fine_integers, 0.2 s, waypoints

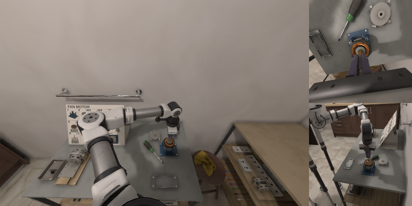R 631 -212 148, 0 0 -100, 97 -26 0, 8. Base. Camera 256 -20 707, 79 -19 -58, -23 -97 0
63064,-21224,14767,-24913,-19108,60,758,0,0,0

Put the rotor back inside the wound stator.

63064,-21224,14067,-24961,-19157,93,25,-65,11,1
